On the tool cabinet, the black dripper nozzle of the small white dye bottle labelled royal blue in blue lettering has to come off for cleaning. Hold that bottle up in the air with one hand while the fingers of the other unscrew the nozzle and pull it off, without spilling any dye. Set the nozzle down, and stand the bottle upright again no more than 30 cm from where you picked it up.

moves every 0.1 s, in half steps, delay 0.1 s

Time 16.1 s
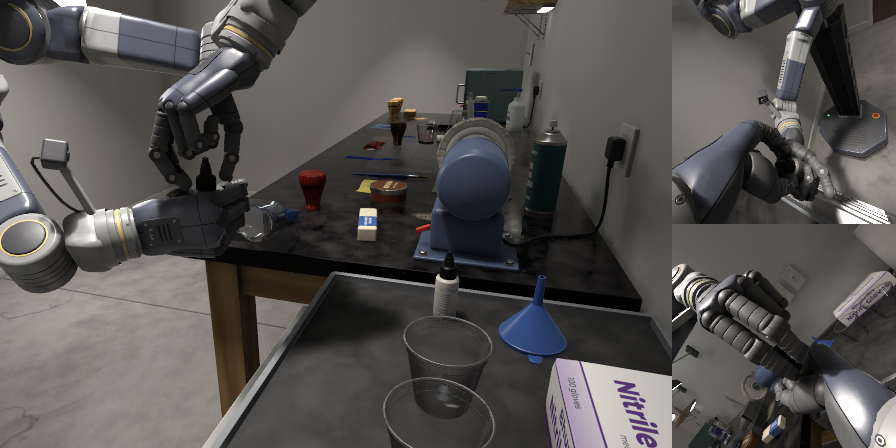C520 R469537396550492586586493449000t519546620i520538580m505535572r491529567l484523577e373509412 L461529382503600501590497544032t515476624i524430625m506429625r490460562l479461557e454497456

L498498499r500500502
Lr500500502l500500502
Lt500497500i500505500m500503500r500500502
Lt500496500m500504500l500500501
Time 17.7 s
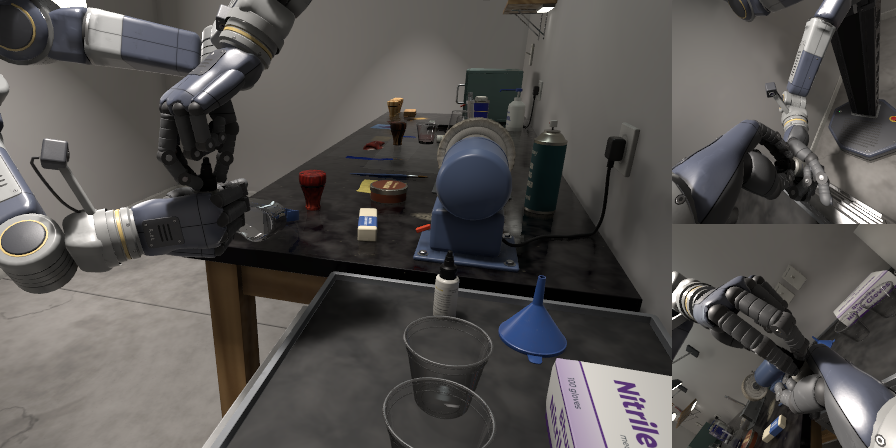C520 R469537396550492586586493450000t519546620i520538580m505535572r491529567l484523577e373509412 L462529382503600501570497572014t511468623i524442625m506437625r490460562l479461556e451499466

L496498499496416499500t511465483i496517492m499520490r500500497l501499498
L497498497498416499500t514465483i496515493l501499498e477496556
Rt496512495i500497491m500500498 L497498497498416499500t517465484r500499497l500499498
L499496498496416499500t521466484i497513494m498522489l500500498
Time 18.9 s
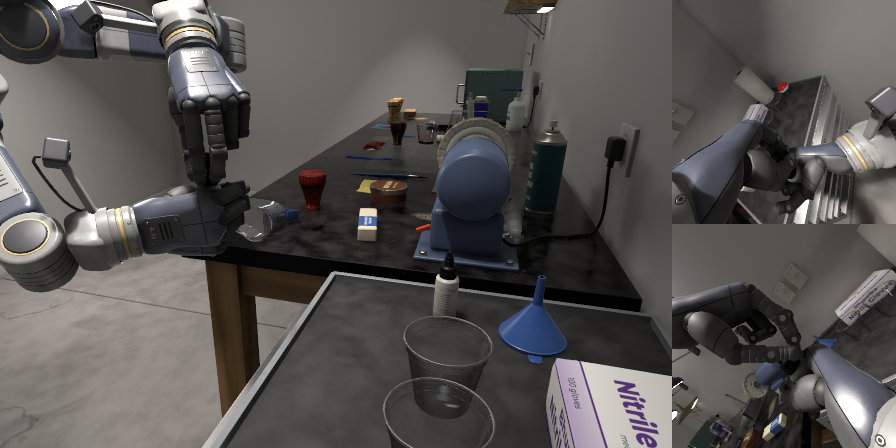C520 R469536397549492587587493450000t513550619i520538576m505535572r491530566l484523577e372509412 L462528382503600500454501589000t530450617i524448624m506448621r490457556l478458551e445493482

Rr500501497 L493500502502498501500t490483492i496515494m500509496
Rr500501496 L493500502502480501500t490488495i498513495m500507497
Rt504509496 L493502502500458500500t490490496i499513495m498507497
L491502502500436500500t489491497i497512496m498507498
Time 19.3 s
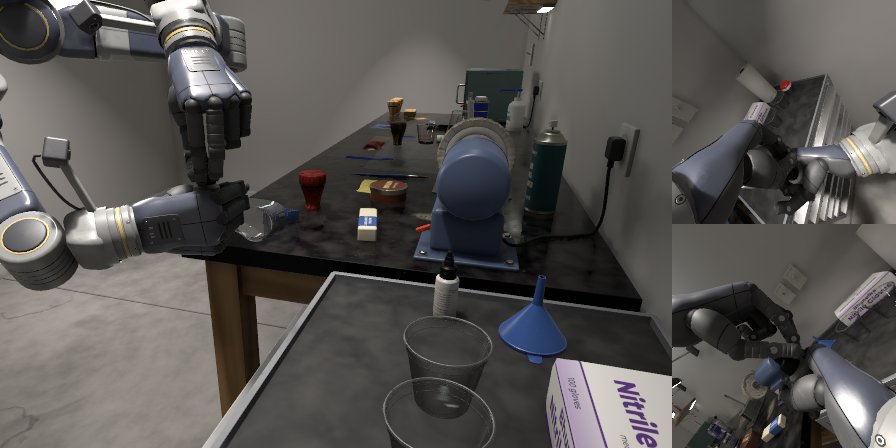C520 R469537397550492586586492449000t514550618i520538576m505535572r492530565l484523577e372508412 L462528382504600500444502583000t530451619i524448625m507447623r490457556l478458551e446492480

Rt508509497 L491502502499416502500t488493498i497511496m499506498
Rt510511495m500500498 L492502500499404502500
Rt512513493 L492502500498402499500t488493498
Rt513515492 L490502499500416500500e524466411
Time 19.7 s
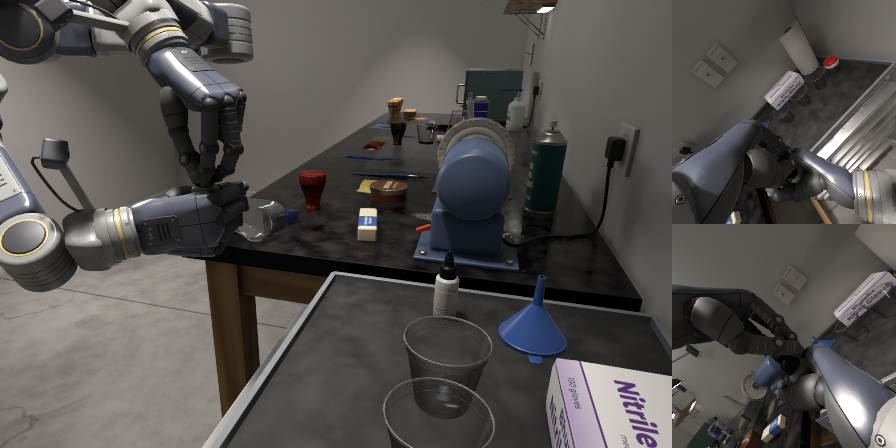C520 R469537396550492586586493449000t519552618i520538576m506534572r492530565l484523577e372509412 L462528382503600500406503533000t530452620i525447626m506445624r490457556l478458551e453487464

Rt510516491 L490502499500436500500t488494498i497511496e512446431
Rt508517489 L489500501502464501500e506464460
Le501488482
L489504503501498502500
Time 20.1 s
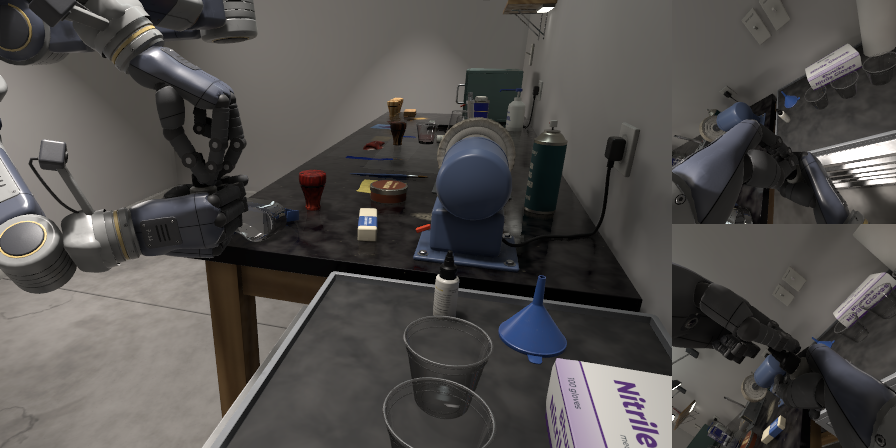C520 R469537396551492586586492449000t527556614i520540575m506534572r492530565l484523577e372509412 L462528382504600500400504494000t528453621i525448626m506445625r490457556l478458551e454480455

Lm500508497
L498500499500500500500
L497500497
hold
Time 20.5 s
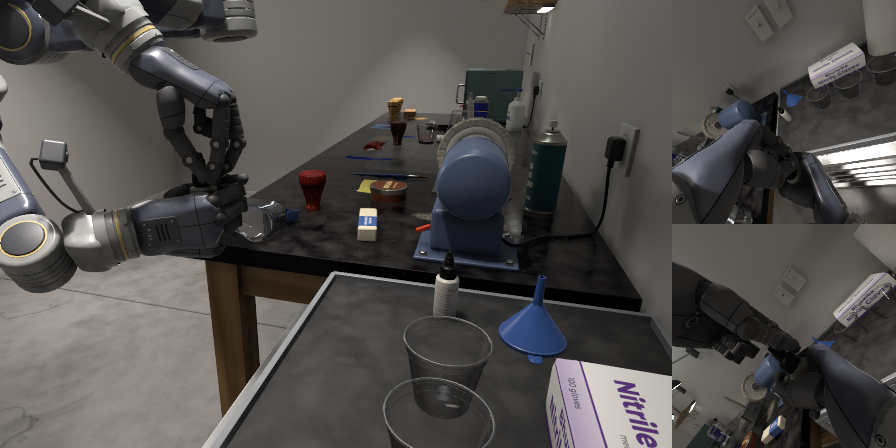C520 R469537396551492586586493449000t529558613i520540575m506534572r492530565l484523577e372509412 L463528382505600499400505493000t528454621i525447626m507446625r490457556l478458551e454480455

hold
hold
R501498498500498500500 L496498499500500500500
Lt489493497
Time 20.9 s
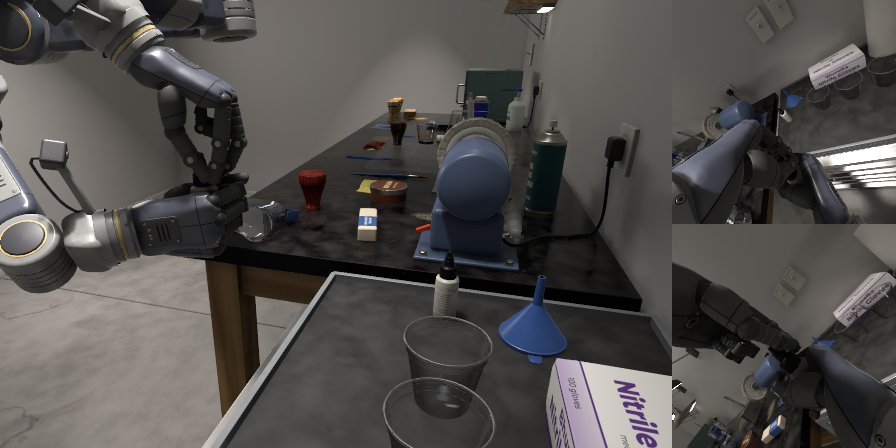C520 R469537396550492586586493449000t530558613i520540575m506534572r492530565l484523577e372509412 L463527382505600499400505493000t528454621i525447626m507446625r490457556l478458551e454480455

Li496511496
Li496510496
Lt492495497
L489504501503502503500t493501499i499504498m499502498r500500501l500500501
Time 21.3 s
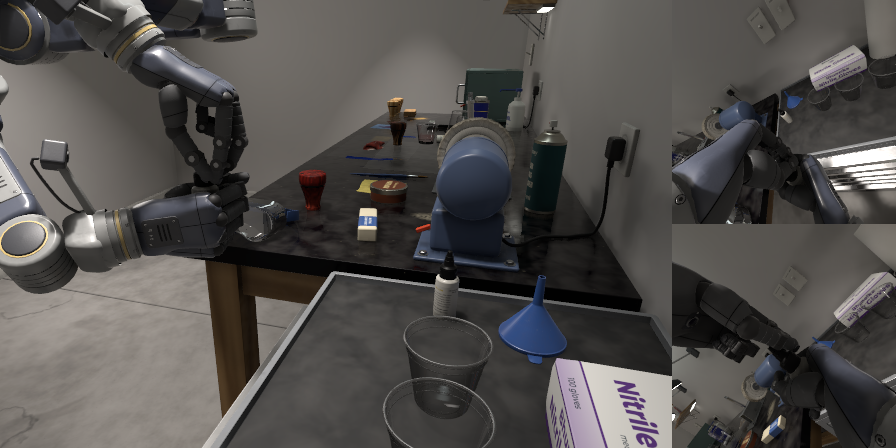C520 R469537396550492586586492449000t530558613i520540575m506534572r492530565l484523577e372509412 L463527382506600498400506493000t527454621i524447626m507446625r490457556l478458551e454480455

L482506503505502506500t491514502i501488502m500492500r500501504l501502503e499488498
Lt490526503i501481501m500484500r500502508l501503505e497476497
L487504500t489529504i501481500m500484500r500501505l501502506
Lt488526503i500488499m500488500e498488499
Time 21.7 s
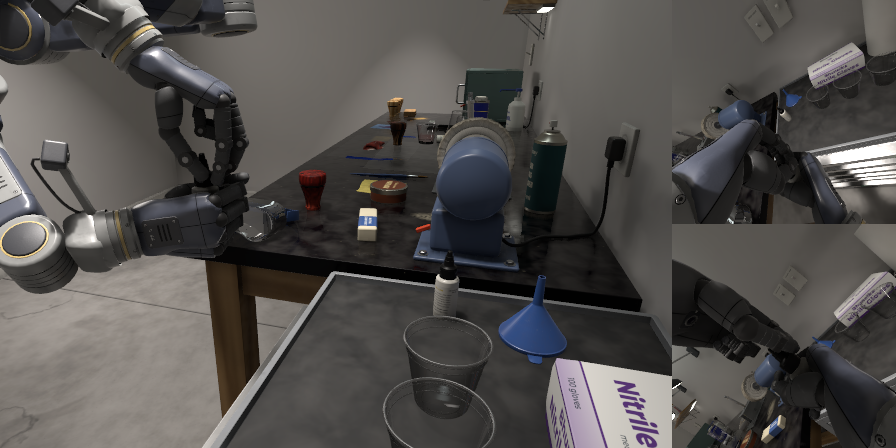C520 R469537396550492586586492449000t531559612i520540575m506534572r492530565l484523577e372509412 L462528382504600500400504494019t523468622i524433627m506435625r490459562l479461555e454477455

Rt502500501 Lt493511501i500495499m500495500r500500502l500500503
L496498499502500501500t498501501
R496498499 Lt501496500i500501499m500501500r500500502
Rt500503499 Lr500500502
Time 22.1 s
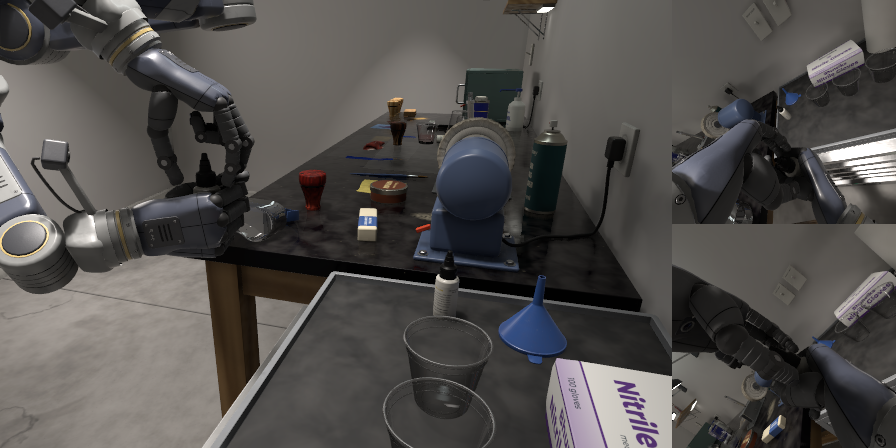C520 R469537396550492586586493450000t532556615i520539576m506534572r492530565l484523577e373509412 L461528382503600501400503494043t514484624i524426626m506427625r490459564l479461559e454475455

hold
L498500499t500498500r500501501
hold
Lt500498501i500501500
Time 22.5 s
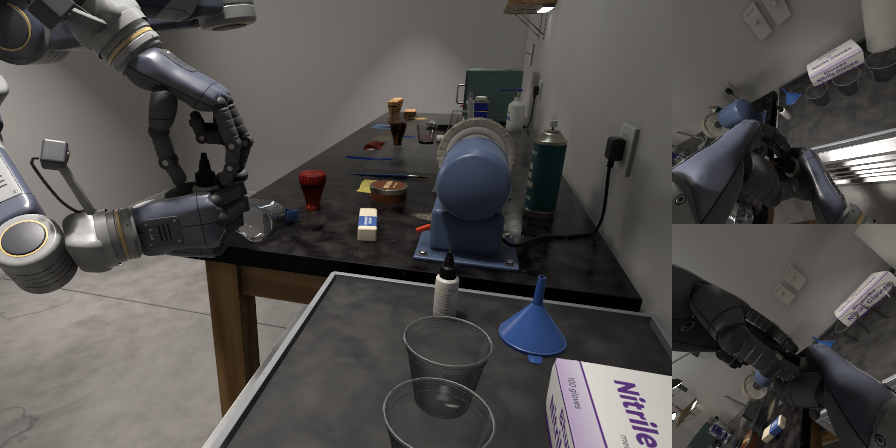C520 R469537396550492586586493450000t532555615i520538576m506534572r492530565l484523577e373509412 L461528382503600501400503494038t515480623i524427625m506428625r490459566l478461559e454475455

hold
L496498499
hold
Rt496505498i500498494m500502496r499503498l499504502
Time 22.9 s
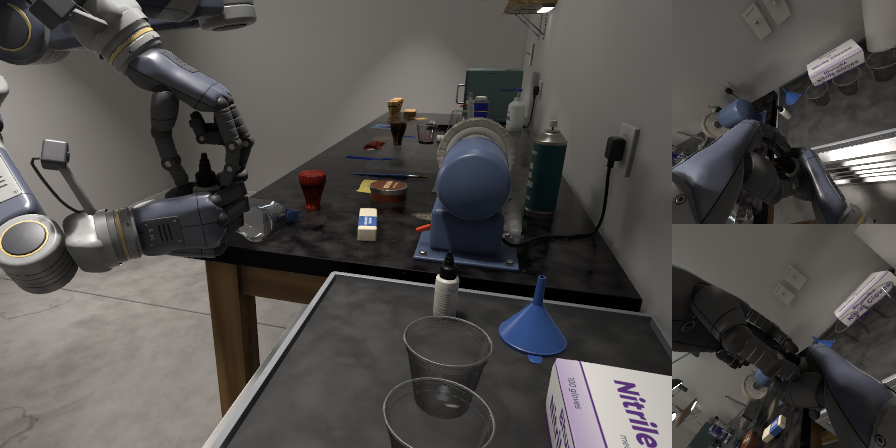C520 R469537396550492586586493450000t532554615i520538576m506534572r492530565l484523577e373509412 L461528382503600501400503494036t515479624i524428625m506428625r490460566l479461559e454475455

Rt491505498i500499493m500502495r498504500l498504502
Ri500499493
Rt493505498i500499493m500501496r498504499l500502501
Rt494506498i500499496
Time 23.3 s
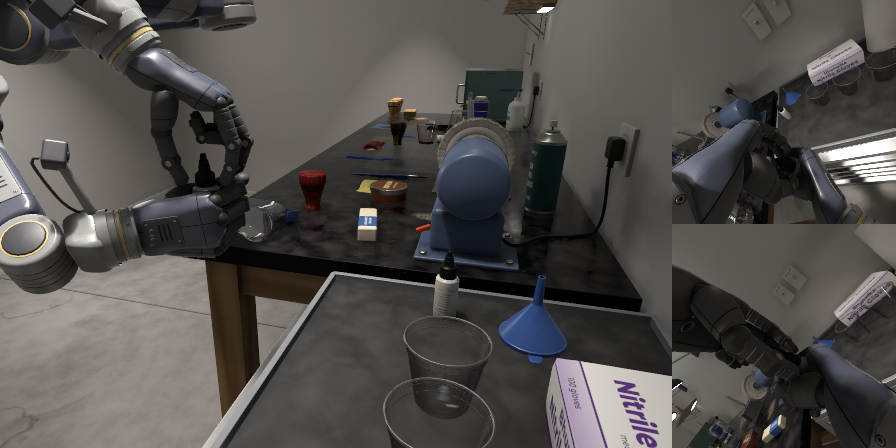C520 R469537396550492586586493450000t526555615i520539574m506535571r490532566l481526579e373509412 L461528382503600501400503494036t515479624i524428625m506428625r490460566l479461559e454475455

hold
hold
hold
hold
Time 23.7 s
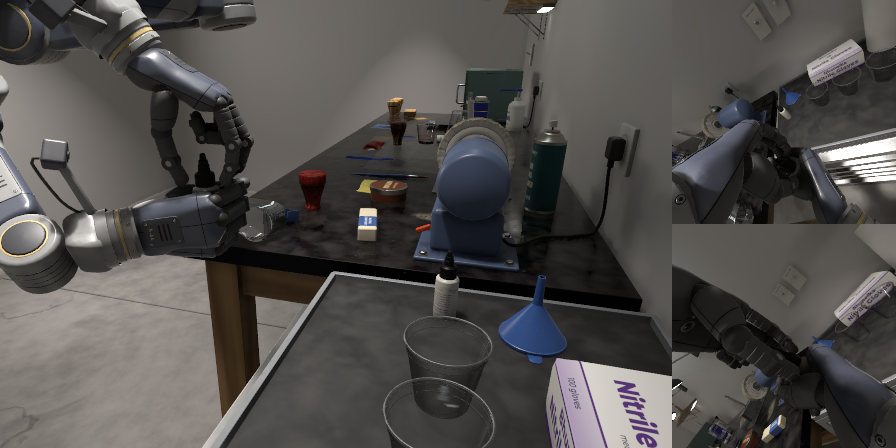C520 R469537396550492586586493450000t521555616i520540574m505535571r490532567l481527579e373509412 L461528382503600501400503494036t515478624i524428625m506428625r490460566l479461559e454475455

hold
Lt500499500i500501500
Lt501494499i500503500m500502500r500500499l500500499
Lt500498500i500502500r500499500l501500500
L498498499500504500500t500495500i500503500m500502500
L496498499500522500500t500502500i499500500r500500501l500500501
L496500499502544501500t500502500i500499500
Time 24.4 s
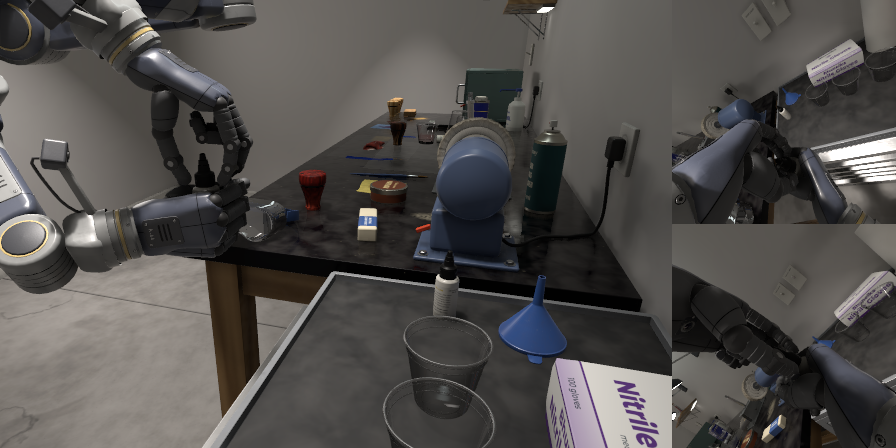C520 R469537396550492586586493450000t521555616i520540574m505535571r490532567l481527579e373509412 L461528382503600501400503495030t515475624i524430625m506430625r490459566l479461559e454475456

L498500499504570501500i500499500e483510578
L498500499502592501500
L496498501502596501500e466524594
L496496499502592501500e466514578
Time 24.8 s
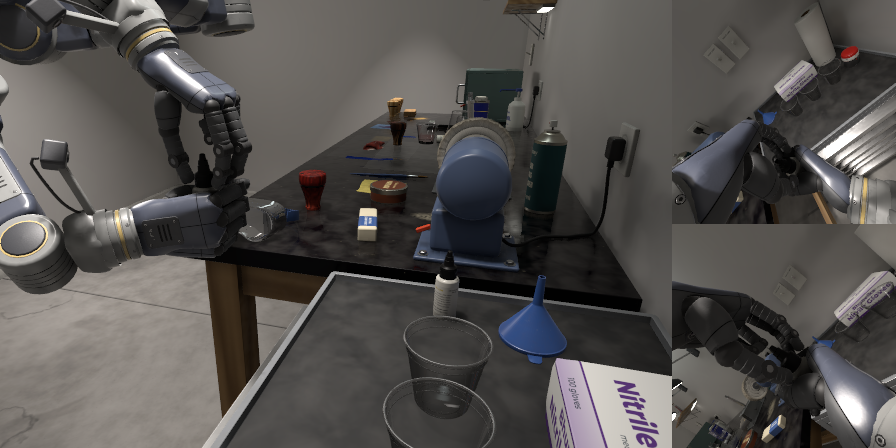C520 R469537396550492586586493450000t521555616i520540574m505535571r490532567l481527579e373509412 L461529382503600501415502552032t515477624i524430625m506430625r490460567l478461560e448479476

L499496498502588501500
L499498498502584501500
L499500498502582501500
L499500498502584501500
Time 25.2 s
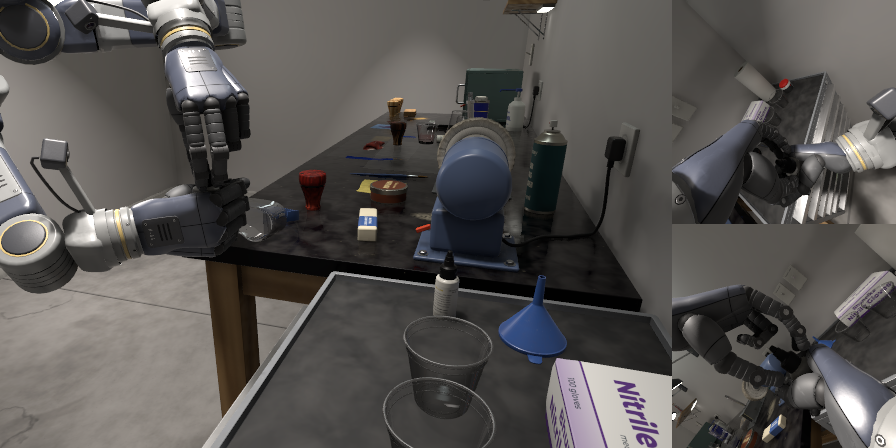C520 R469537396550492586586493450000t521555616i520540574m505535571r490532567l481527579e373509412 L461528382503600502457500591032t515477624i524430625m506430625r490460567l478461560e445484483

L498498499502586501500e514540475
L496498499502592501500
L496498499502600501500e530520436
L497498497504602501500
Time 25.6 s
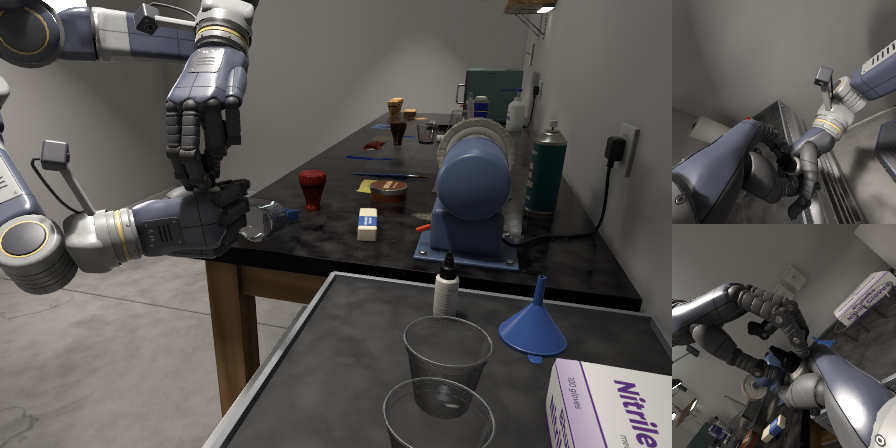C520 R469537396550492586586493450000t521555616i520540574m505535571r490532567l481527579e372510412 L461528382503600501522498598032t515477624i524430625m506430625r490460567l478461560e447493478

L497500497504602499500e530490415
L496500499502586499500e524480426
L496498499502562501500
L496498501502536501500
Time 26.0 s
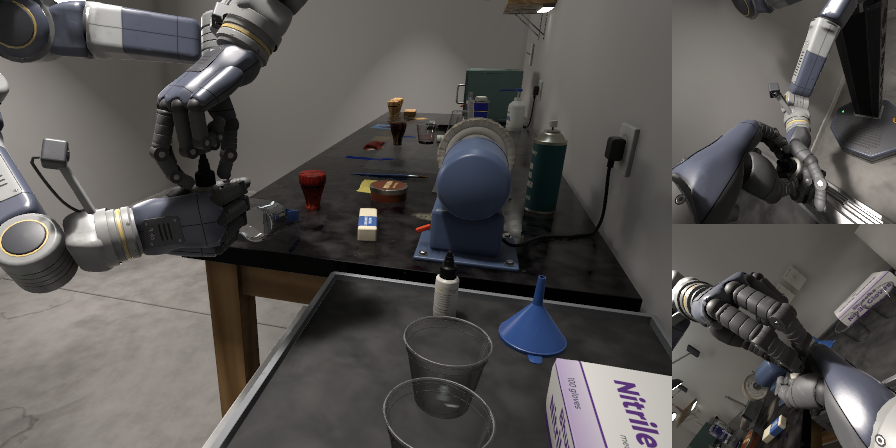C520 R469537395550492586586493450000t521555616i520540574m505535571r490532567l481527579e372510412 L461529382503600501585497553032t515477624i524430625m506430625r490460567l478461560e454492459

hold
L498500499501502498500
hold
Lt500498500i500503500m500502500
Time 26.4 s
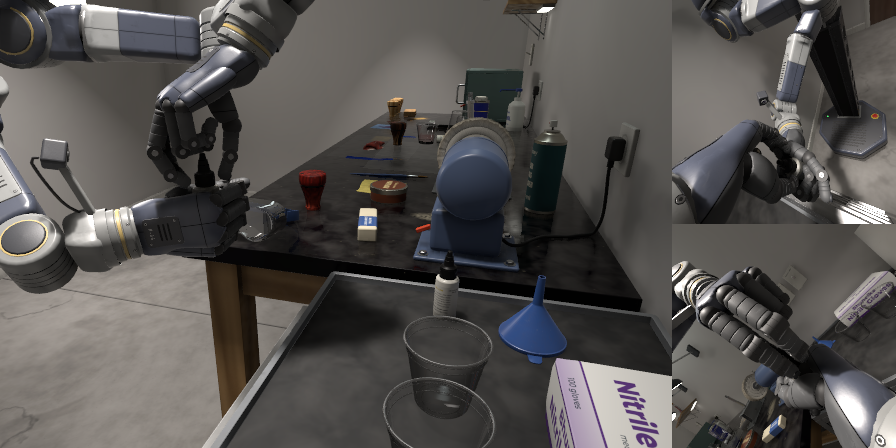C520 R469537396550492586586493450000t521555616i520540574m505535571r490532567l481527579e372510412 L461528382503600501590497543032t515477624i524430625m506430625r490460567l478461560e454491457

L499500498t500495500i500505500m500504500
L501502498i500505500
Lt500496500i500505500m500504500
L499502498t500496500i500505500m500504500
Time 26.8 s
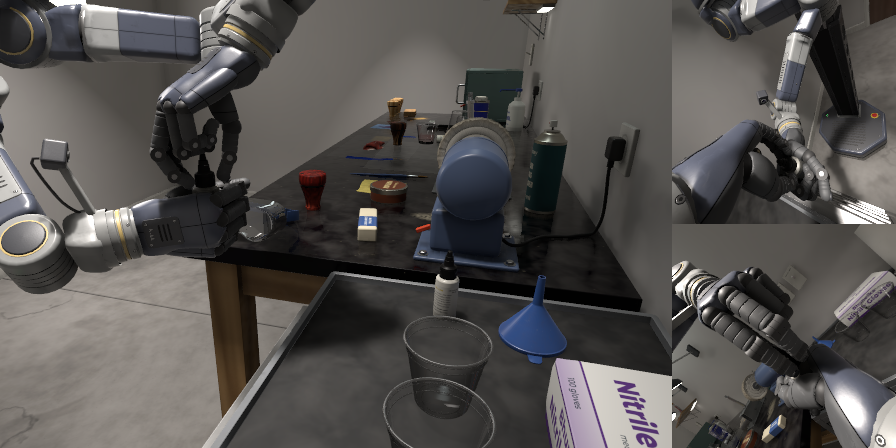C520 R469537396550492586586493450000t521555616i520540574m505535571r490532567l481527579e372510412 L462529382503600501590497544023t515472624i524435625m506434625r490460567l478461560e454491457

Li500503500m500504500
L498500499t500496500i500500499m500504500
Lt500501500m500504500
Lt500499499i500503499m500499500
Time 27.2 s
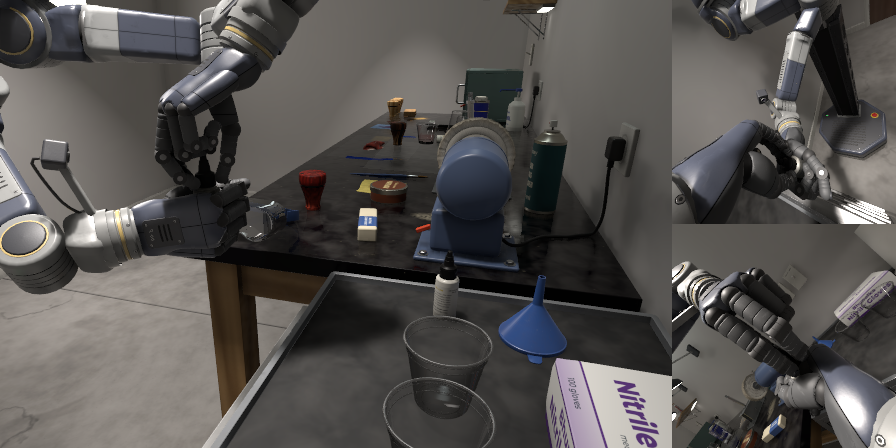C520 R469537396550492586586493450000t521555616i520540574m505535571r490532567l481527579e372510412 L462529382503600501590497544018t515470625i524436625m506438625r490460567l478461560e454492457

Lt500493498i499506499m500502499r500500498l501499499
Lt501487497i499508499m500505498r500500497l501500497
Lr500500497l501499497
Li499508498r500500497
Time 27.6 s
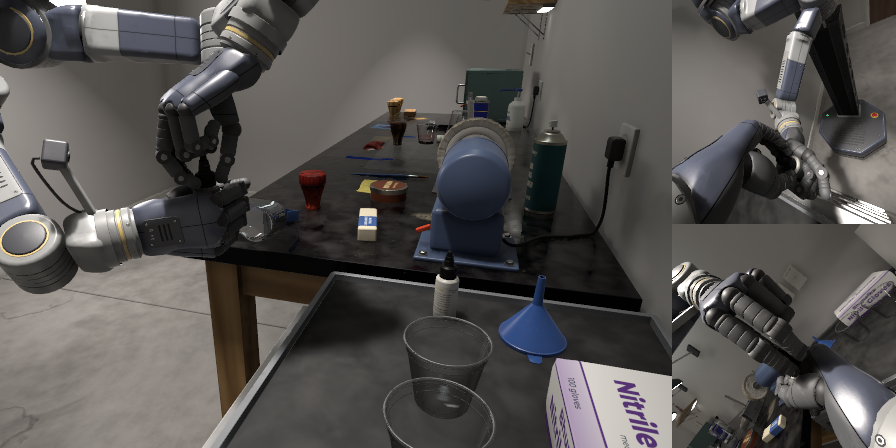C520 R469537396550492586586493450000t521555616i520540574m505535571r490532567l481527579e372510412 L462529382503600501590497544016t515468624i524436626m506438625r490460564l479461558e454492457

Lt501489497r500500497l501500497
Lr500500497l500500498
Lt501487496i498509497m499506497r500500497l500500498
Lt503477491i497514495m499510495r500500497l500500498
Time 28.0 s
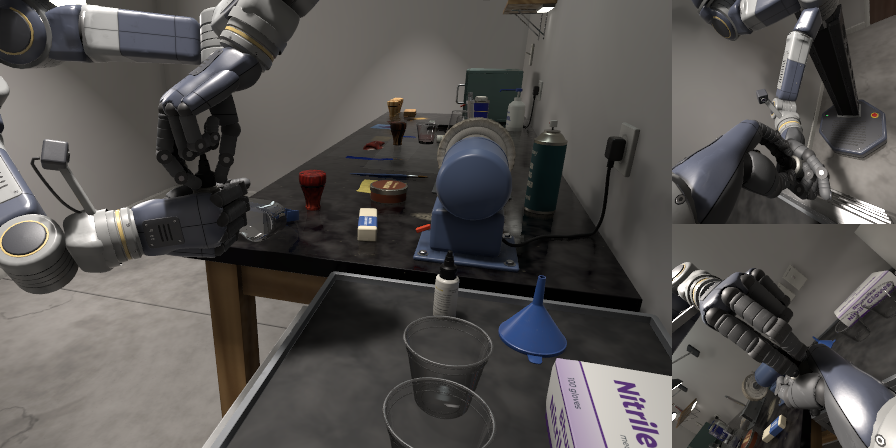C520 R469537396550492586586493450000t521555616i520540574m505535571r490532567l481527579e372510412 L462529382503600501590497544016t515468624i524437626m506439625r490460561l479460555e454492457

Lt504470487i497518493m499514493l500499498
L496498499500482500500t504469486r500499498l500499498
L498498499498460499500t504469486i497520493m500514494r500499498
L498498499498450499500t505468486l500499498e488508548
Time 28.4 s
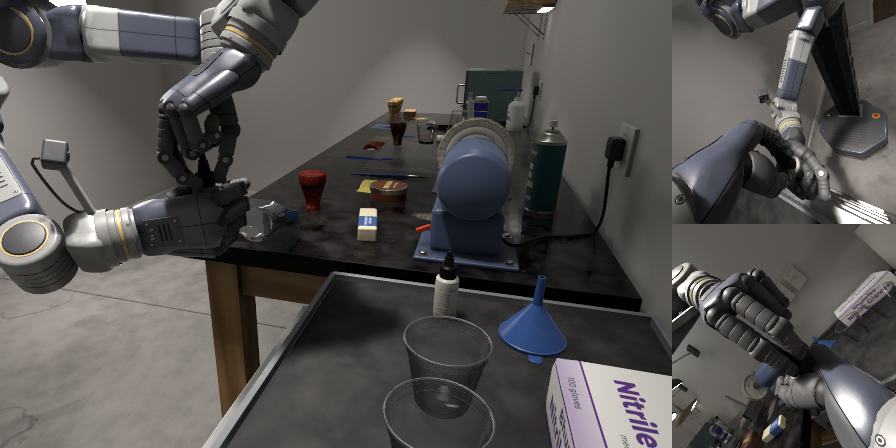C520 R469537396550492586586493450000t521555616i520540574m505535571r490532567l481527579e372510412 L462529382503600501585497552014t514467624i525437625m506439624r490459558l478459552e454493461

L498498499498450499500t506467485i496520492m499516493r500499499
L496500499498466499500t507467484m499516492
Lr499499499
hold
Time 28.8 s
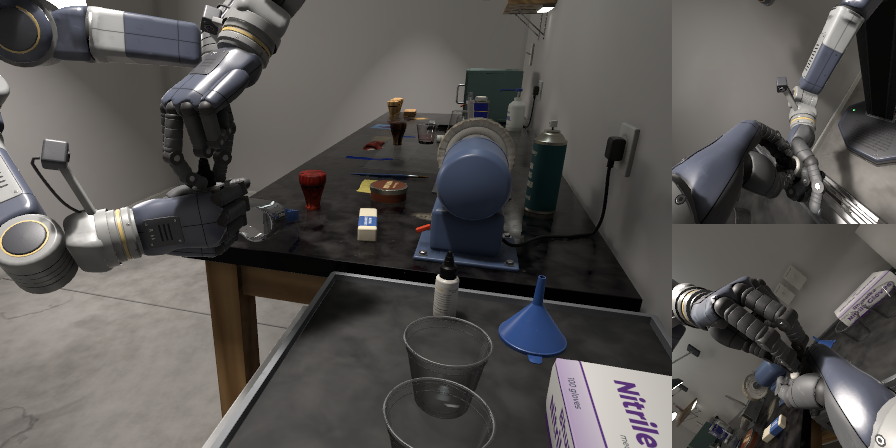C520 R469537396549492587586493450000t521555616i520540574m505535571r490532567l481527579e373510412 L462529382503600500566498575013t513467624i525438625m506440625r490458557l478459551e452494467

L499498498
L498498499501500498500r500499499
L496498501501482498500e495492517
L496498501500458500500
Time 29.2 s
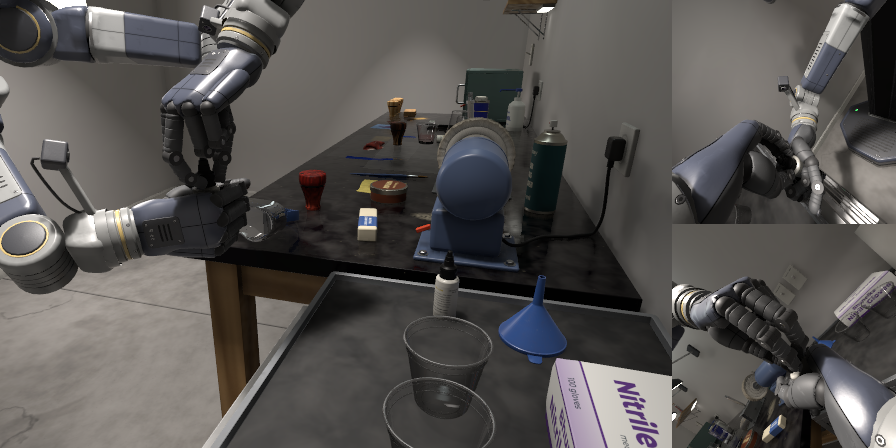C520 R469537396550492586586493450000t521555616i520540574m505535571r490532567l481527579e372510412 L462529382503600501564498576013t514467624i525438625m507440625r490458556l478458551e451493469

L498498501498432499500t508465483i496521491m498516492r500499500
L498498501497410497500e469478568
L496498499497406497500i495521491e469450562
L496498499496412499500e473430540
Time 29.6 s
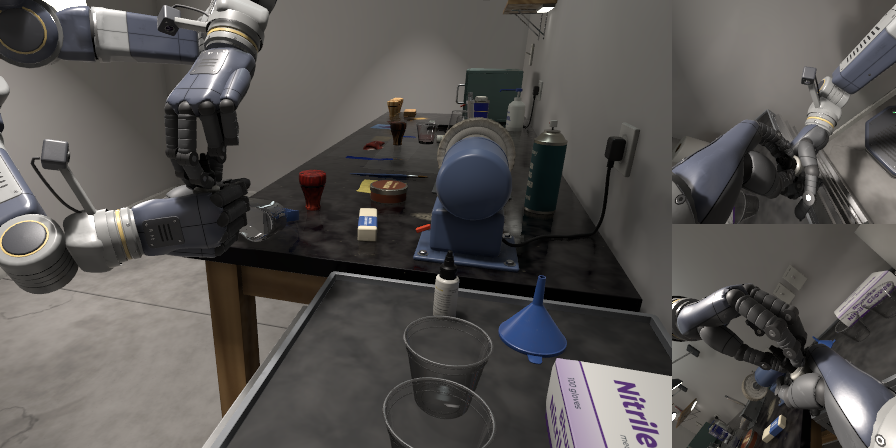C520 R469537396550492586586493450000t521555616i520540574m505535571r490532567l481527579e372510412 L462529383504600501514498599013t514467624i527439625m505440624r490457556l478458551e445487482

L496498499498420501500
L497496497498434499500
L497500497498452499500
L497498497498476499500
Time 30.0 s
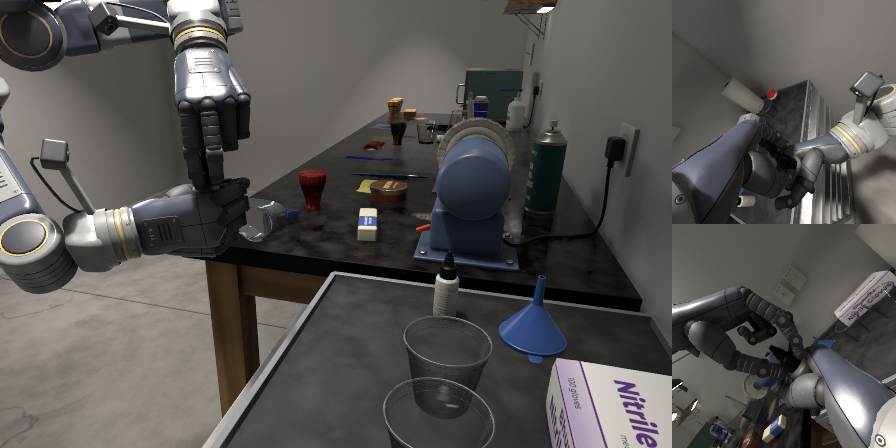C520 R469537396550492586586493450000t521555616i520540574m505535571r490532567l481527579e372510412 L462529383503600501464500593013t515467624i525438626m505441624r490457556l478458551e443477484

hold
L498498499500498500500
hold
hold
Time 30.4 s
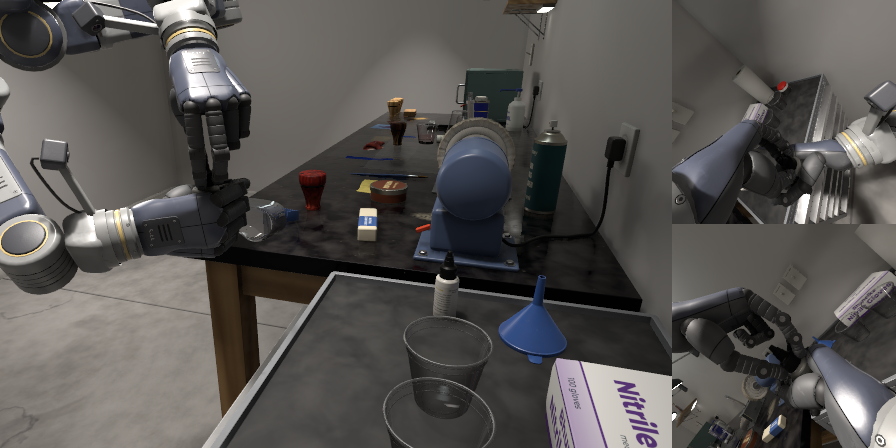C520 R469537396549492587586493450000t521555616i520540574m505535571r490532567l481527579e372510412 L462529383503600501454501589013t515467624i525438626m505441624r490457556l478458551e442474484

L497498497500480500500t507467484i496521491m501512494e508506494
L496500499498456499500t507472488i496518493m501510496e513508485
L494500498498434499500t506475490i495517493m500508496e519494464
L494500498498418499500t506478492i495515494m499507497
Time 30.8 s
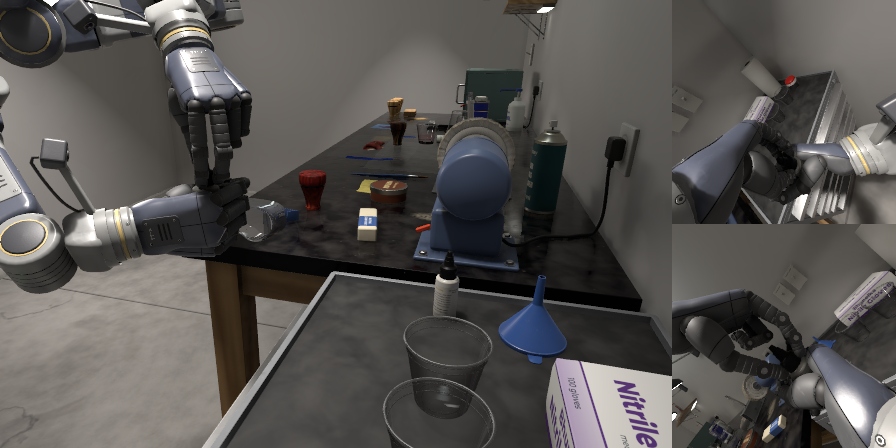C520 R469537396550492586586493450000t521555616i520540574m505535571r490532567l481527579e373510412 L462528383503600501440501580013t515468624i526438625m507440625r490457556l478458551e444475482

L497498497498408499500t505483495i497513496m500505498
L497498497498404499500t504485495i498512496m500504498e528466398
L497498497499414498500i498513496
L497498497499434498500t503484495
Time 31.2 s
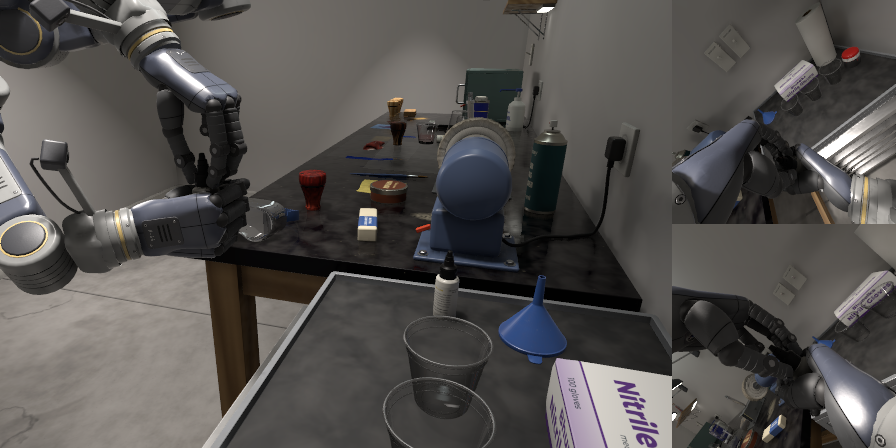C520 R469537396550491586586493450000t521555616i520540574m505535571r490532567l481527579e373510412 L461529383502600500403502526015t516469624i524437626m506440625r490457556l478458551e450469466

L496498499501462498500
L498498501501484498500
hold
L498500499502500501500
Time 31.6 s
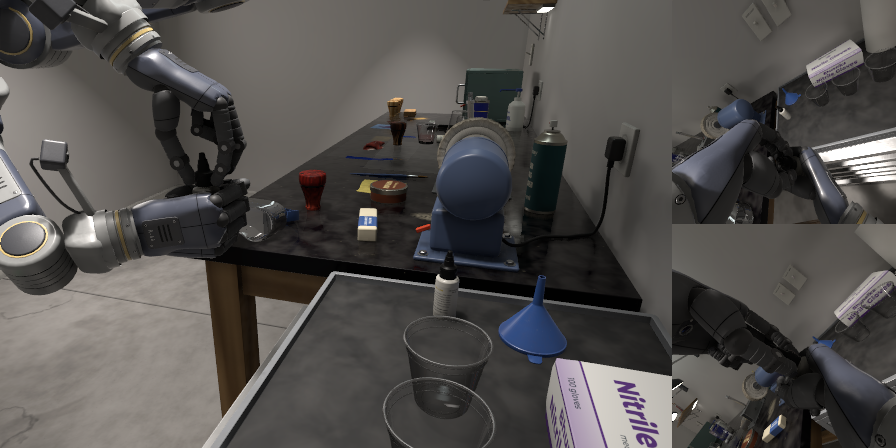C520 R469537396549492587586493450000t521555616i520540574m505536571r490532567l481527579e373510412 L461528383504600500400504493015t516469624i524438626m506440625r490457556l478458551e452468456

hold
Lt503485496i498511496m500503499
L497498497t501493498i499505498m500501499
Lt500501500i500499500m500499500
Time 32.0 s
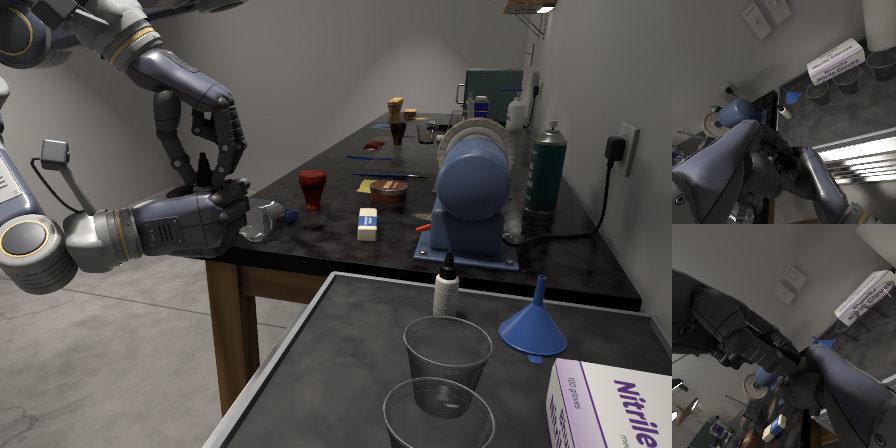C520 R469537396549492587586493450000t521555616i520540574m505536571r490532567l481527579e373510412 L461528383503600501400503494015t516469624i524438626m506440625r490457556l478458551e452468455

Lt500502500i500498500m500498500
Lt500503500i500497500m500497500
L499500498500514500500t501503500i500496500m500496500e496496513
L499500498500534500500t500506500i500494500m500493500r500501502l500501501
